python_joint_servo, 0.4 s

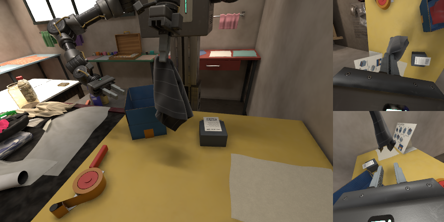R joints 66 51 -110 104 8 22 -123, 481 -122 1087, 17 95 -26, 99 -17 0, 30. L joints 119 16 -111 120 -68 -2 98, 507 109 1246, 34 -3 -94, -94 8 -34, 2. Torso joints 945. Base. Camera 943 299 1366, -76 -35 -54, -36 93 -8
right.servo_j([1.146, 0.889, -1.928, 1.807, 0.134, 0.381, -2.153])
right.gripper.move(0.030)
left.servo_j([2.074, 0.276, -1.942, 2.098, -1.184, -0.038, 1.711])
left.gripper.move(0.002)
torso.move(0.945)
base.move(0.000, 0.000, 0.000)

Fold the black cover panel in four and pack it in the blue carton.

right.servo_j([1.145, 0.895, -1.929, 1.812, 0.136, 0.382, -2.156])
left.servo_j([2.077, 0.271, -1.940, 2.102, -1.187, -0.037, 1.721])
left.gripper.move(0.005)
base.move(0.020, 0.001, 0.150)
